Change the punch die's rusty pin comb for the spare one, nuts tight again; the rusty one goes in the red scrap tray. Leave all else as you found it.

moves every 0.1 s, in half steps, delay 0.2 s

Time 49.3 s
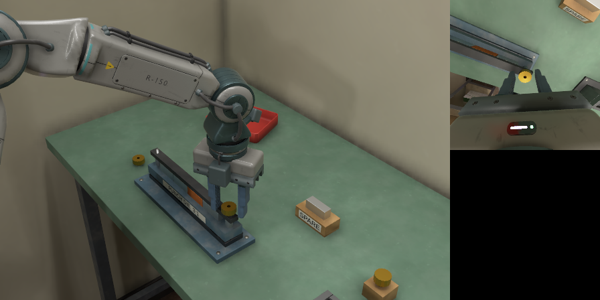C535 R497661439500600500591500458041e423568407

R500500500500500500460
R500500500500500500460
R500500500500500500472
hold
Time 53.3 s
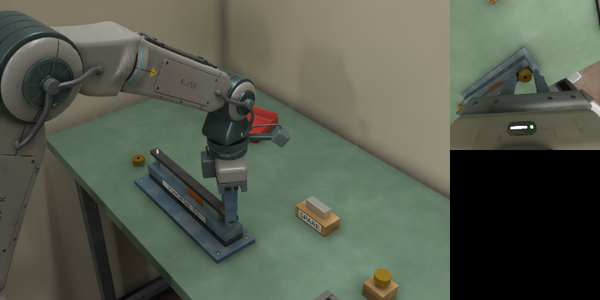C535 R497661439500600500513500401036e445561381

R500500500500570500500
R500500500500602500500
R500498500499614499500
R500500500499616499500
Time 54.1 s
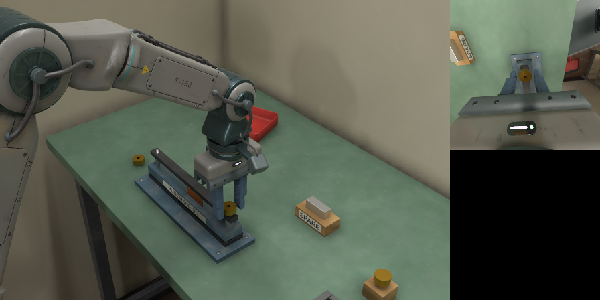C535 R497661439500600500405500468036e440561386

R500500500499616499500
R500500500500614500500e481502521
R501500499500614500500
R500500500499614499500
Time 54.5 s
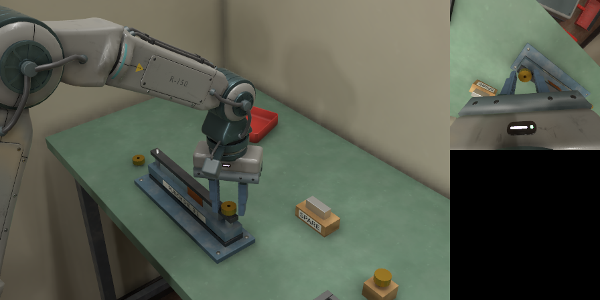C535 R497661439500600500413500549036e437562389

R500498500499614499500
R500498500500614500500
R500500500500614500500
R500500500500614500500
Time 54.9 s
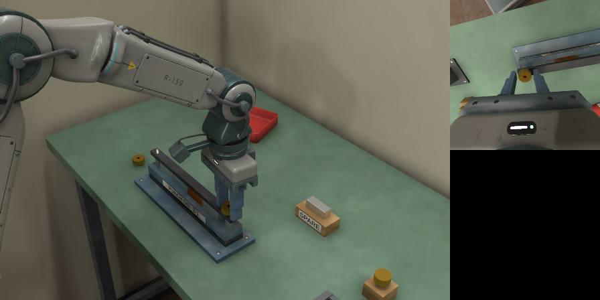C535 R497661439500600500478500597036e434562393

R500500500499614499500
R500500500499616499500
R500500500500616500500
R500500500500614500500
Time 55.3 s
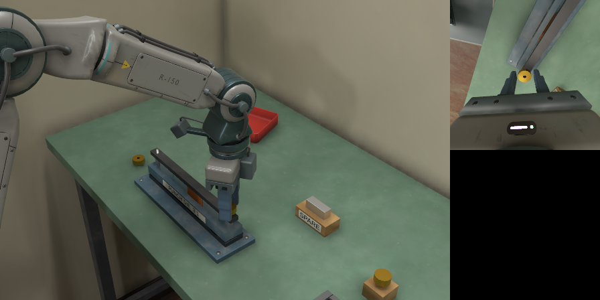C535 R497661439500600500558500582036e430563397

R500500500500614500500
R500500500499614499500
R500500500499614499500e474516531
R500500500499614499500
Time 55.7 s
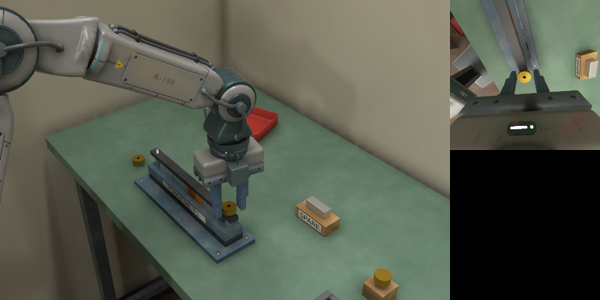C535 R497661439500600500597500523036e427565402

R500500500500614500500
R500498500501590499500
R500500500500546500500
hold
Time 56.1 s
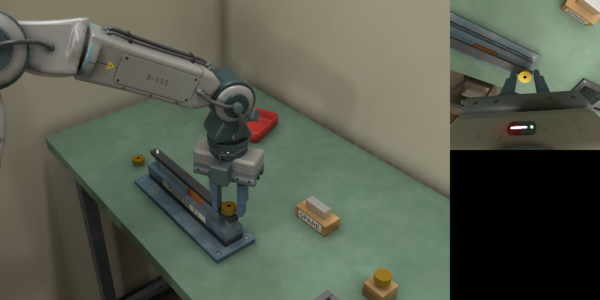C535 R497661439500600500583500445036e422569408

R501500499500500500500
hold
hold
R500500500500500500486
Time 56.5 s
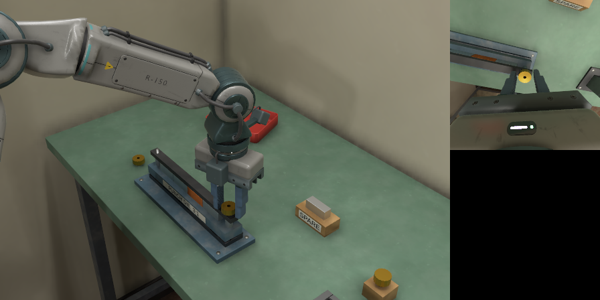C535 R497661439500600500583500444036e422569408

hold
hold
hold
R500500500500474500500
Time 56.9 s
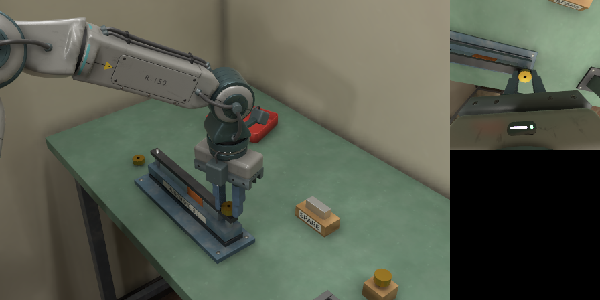C535 R497661439500600500582500443026e422569408

R500500500500430500494
R500500500500398500500
R500500500500388500500
R501502499500386500500
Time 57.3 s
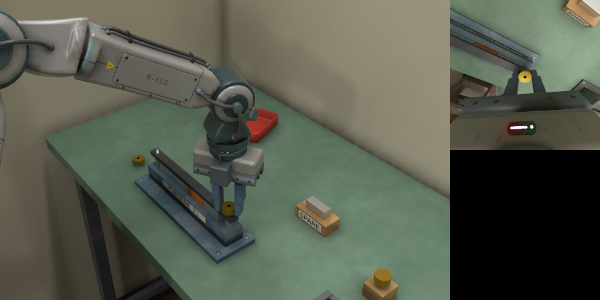C535 R497661439500600500600500493026e424567405

R501502499500386500500
R501502499501386501500
R501502499501384501500
R501502499499384501500
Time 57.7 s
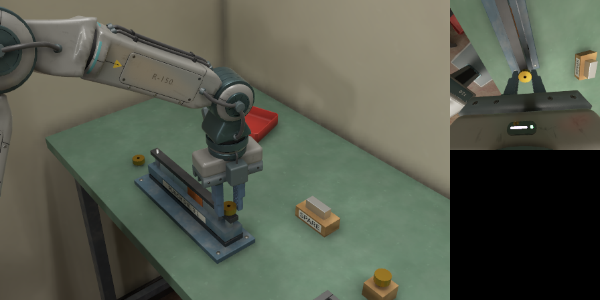C535 R497661439500600500572500569026e429564398

R503502500500386500500
R503502500500386500500
R503502500499386501500e514498489
R503502500500386503500
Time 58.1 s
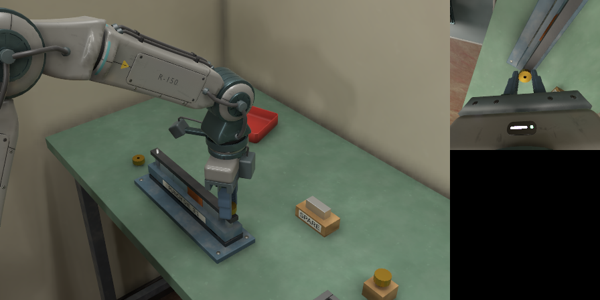C535 R497660439501600500496500600026e432562394

R503502500501386501500
R501502501501384501500
R501502501501386501500
R501502501501386501500
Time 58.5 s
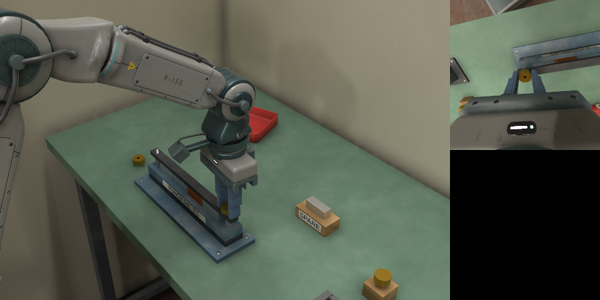C535 R497660438500600500423500564026e436562390

R501502501501386501500
R501502501501386501500
R501502501501386501500
R501502501501384501500
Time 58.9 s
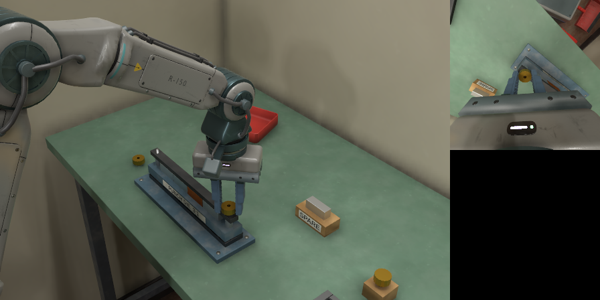C535 R497660438501600500401501487026e439561387

R501502501500384503500
R500502500500386503500
R500502500500386503500
R499502501501386501500
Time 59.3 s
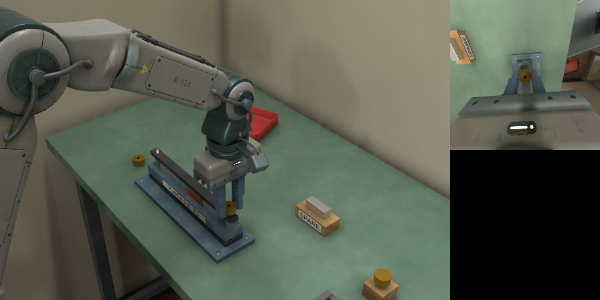C535 R497660439501600500435500424026e442561383

R499502501501386501500
R500502500500410503500e507502496
R500502500500454503500
hold
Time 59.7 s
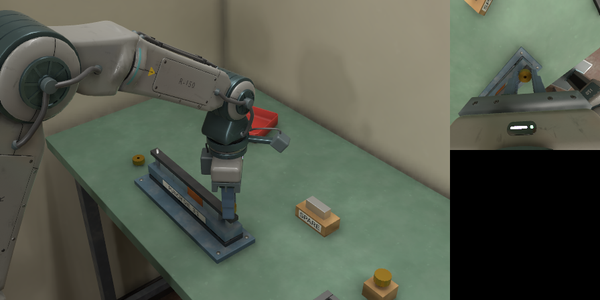C535 R497660439500600500510500401026e444561381

R500502500500500500500
hold
hold
R500502500500500500510
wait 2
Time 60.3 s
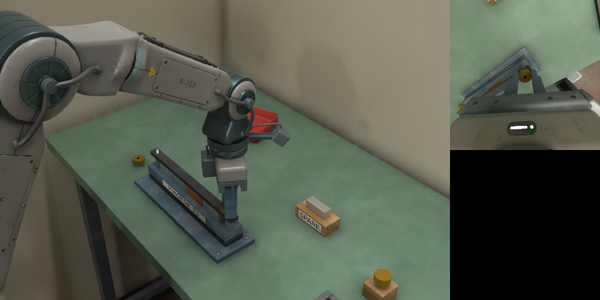C535 R497660439500600500512500401026e444561381

hold
R500500500500526500500
R500500500500570500500
R500500500499602499500
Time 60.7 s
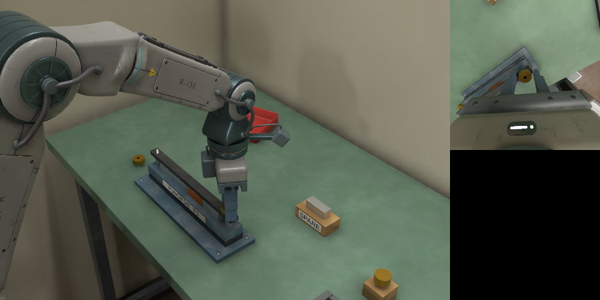C535 R497661439500600500511500401036e444561382

R500500500499614499500
R499500501500614500500
R500500500500614500500
R500500500499614499500
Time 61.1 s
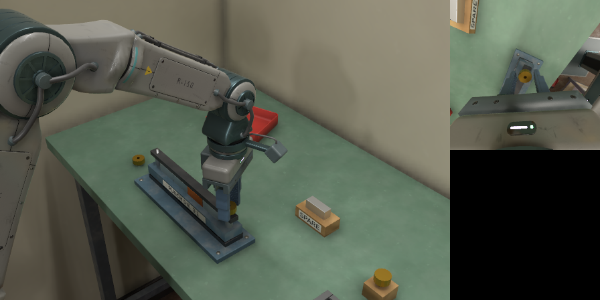C535 R497661439500600500434500425036e441561384

R500500500499616499500
R500500500499616499500
R500500500500614500500
R500500500500614500500
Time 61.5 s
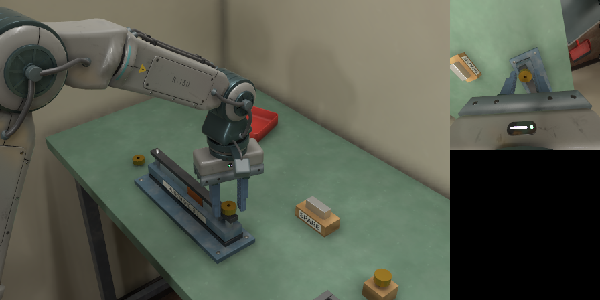C535 R497661439500600500401500489036e439561387

R500498500500614500500
R500498500499614499500
R500500500499614499500
R500500500500614500500
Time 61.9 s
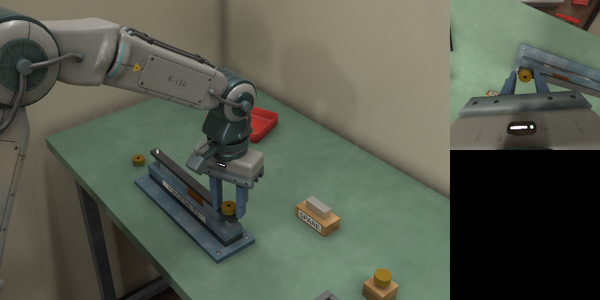C535 R497660439500600500425500566036e436562390

R500500500500614500500
R500500500500616500500e479504524
R500500500499616499500
R500500500499614499500
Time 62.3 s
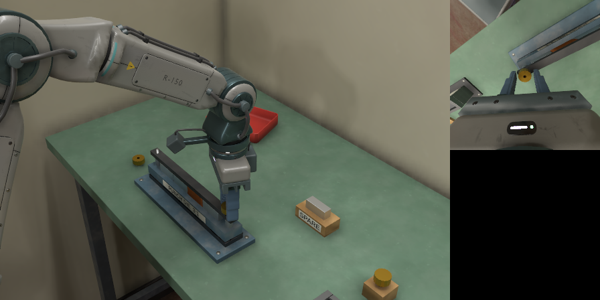C535 R497661439500600500509500600036e432563394

R500500500500614500500
R500500500500614500500
R500500500500614500500
R500498500499614499500
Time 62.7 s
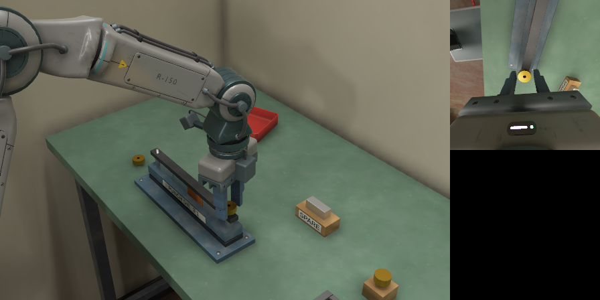C535 R497661439500600500580500560036e429564399

R500500500499614499500
R500500500499614499500
R500500500500614500500
R500500500501590499500
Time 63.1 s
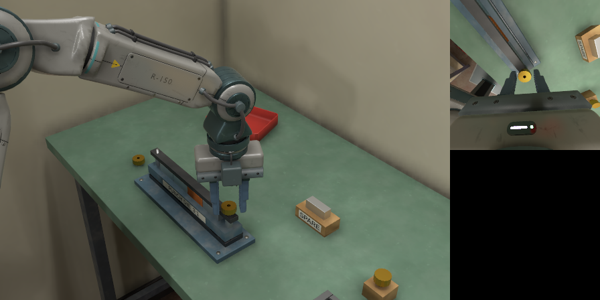C535 R497661439500600500600500492036e424567405

R500500500501546499500
R500500500500512500500
hold
R500500500
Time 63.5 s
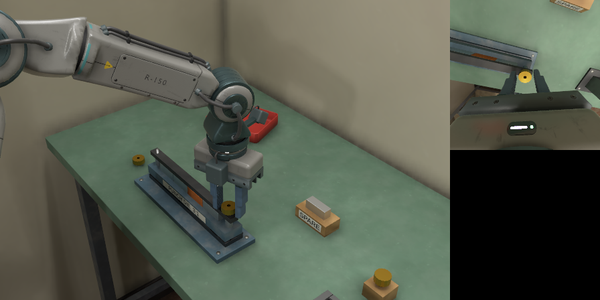C535 R497661439500600501582500443036e422568408

R499498499500500500485
hold
R500500500
hold
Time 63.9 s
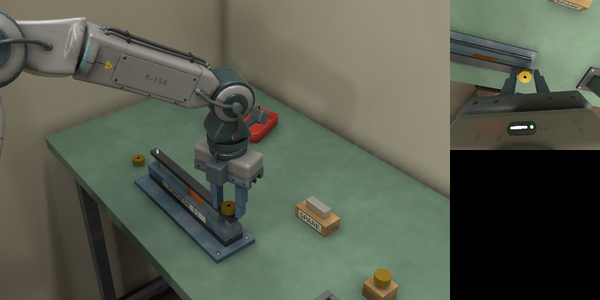C535 R497661439500600500583500444027e422568408

R500500500500474500493
R500500500500430500504
R501500499500398500500
R501500499500388500500
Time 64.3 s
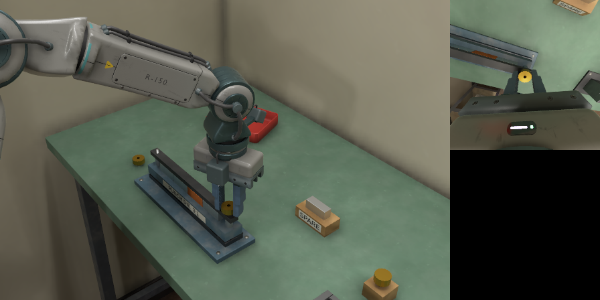C535 R497660439500600500596500473027e423567406

R501500499500386500500
R501500499500384500500
R501502499500384500500
R501502499500386503500e516494482
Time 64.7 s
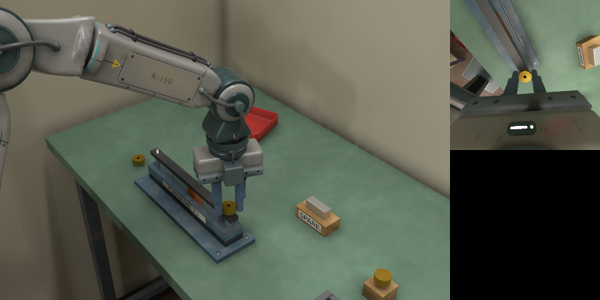C535 R497660439501600500584500554027e428564399

R501502499500386503500
R501502499499386501500
R501502499500386500500
R503502500500386500500
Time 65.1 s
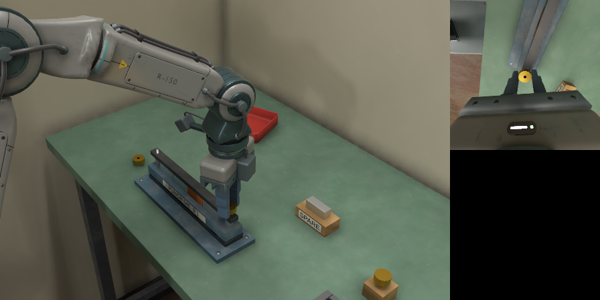C535 R497660439500600500517500598027e431563395

R501502501500386500500
R501502501500384500500
R501502501501384501500
R501502501500386503500
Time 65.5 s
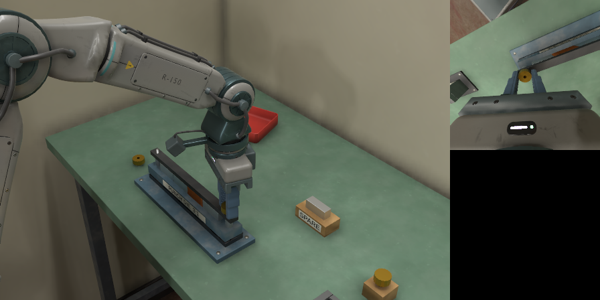C535 R497660439501600500438500579027e435562391

R501502501500386500500
R501502501500386500500
R501502501501386501500
R501502501501386501500
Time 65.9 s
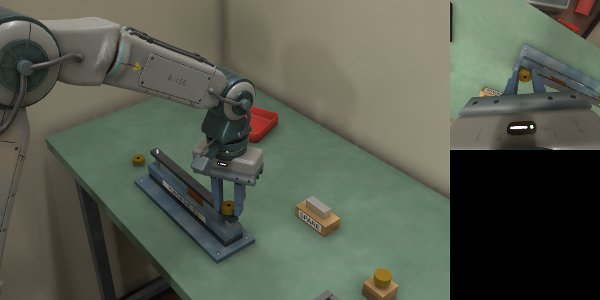C535 R497660439500600500400500508027e438561387

R500502500501384501500
R500502500501384501500
R500502500501386501500
R500502500500386500500e510502493
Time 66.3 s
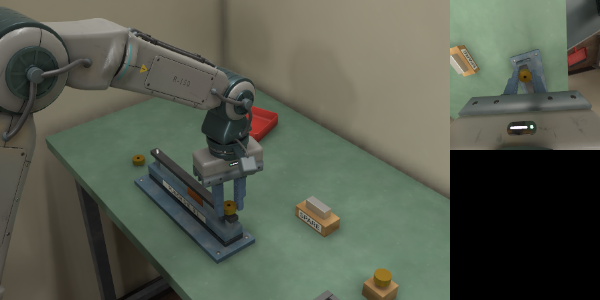C535 R497660439500600500428500431027e441561384

R500502500499384501500
R500502500499384501500
R500502500501410501500
R500502500501456501500
